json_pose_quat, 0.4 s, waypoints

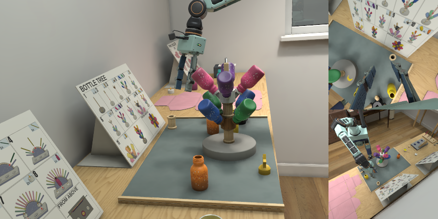R 699 152 186, 12 29 -95, 91 -42 -1, 56. Base. Camera 58 1218 458, 55 -79 -28, -83 -55 -8
{"arm": {"position": [0.699, 0.152, 0.186], "rotation": [0.092, -0.832, -0.531, -0.133], "gripper": 0.056}, "base": [0.000, 0.000, 0.000]}

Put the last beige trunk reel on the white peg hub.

{"arm": {"position": [0.752, 0.157, 0.096], "rotation": [0.066, -0.909, -0.379, -0.159]}}
